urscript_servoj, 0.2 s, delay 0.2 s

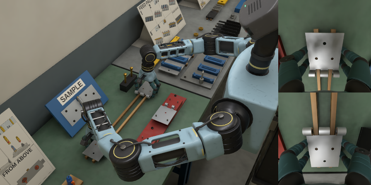R joints 61 33 -71 81 66 -88 44, 530 -173 16, 0 0 -100, 100 0 0, 74, tips 19 -45 131, 19 45 131, -19 45 131, -19 -45 131. L joints 72 44 -86 82 78 -80 -142, 530 243 16, 0 0 -100, 100 0 0, 74, tips 19 45 131, 19 -46 131, -19 -46 131, -19 45 131. Torso joints 738. Base. Camera 17 811 980, 37 -65 -66, -87 -49 0
servoj([1.0721, 0.5828, -1.2385, 1.4104, 1.1522, -1.5396, 0.7627]) # right
rq_move(87) # right
set_thumb([0.019, -0.045, 0.131]) # right
set_index([0.019, 0.045, 0.131]) # right
set_middle([-0.019, 0.045, 0.131]) # right
set_ring([-0.019, -0.045, 0.131]) # right
servoj([1.2562, 0.7645, -1.5075, 1.4225, 1.3659, -1.3879, -2.4698]) # left
rq_move(85) # left
set_thumb([0.019, 0.045, 0.131]) # left
set_index([0.019, -0.046, 0.131]) # left
set_middle([-0.019, -0.046, 0.131]) # left
set_ring([-0.019, 0.045, 0.131]) # left
set_torso([0.738])
set_base([0.000, 0.000, 0.0000])

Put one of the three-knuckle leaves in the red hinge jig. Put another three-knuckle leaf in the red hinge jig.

servoj([1.0851, 0.5900, -1.2286, 1.4322, 1.1613, -1.5631, 0.7725]) # right
rq_move(123) # right
set_thumb([0.019, -0.038, 0.131]) # right
set_index([0.019, 0.034, 0.131]) # right
set_middle([-0.019, 0.035, 0.131]) # right
set_ring([-0.019, -0.036, 0.131]) # right
servoj([1.2894, 0.7862, -1.4906, 1.4702, 1.3757, -1.4332, -2.4414]) # left
rq_move(122) # left
set_thumb([0.019, 0.035, 0.131]) # left
set_index([0.019, -0.033, 0.131]) # left
set_middle([-0.019, -0.032, 0.131]) # left
set_ring([-0.019, 0.032, 0.131]) # left
set_base([0.000, 0.000, 0.0001])
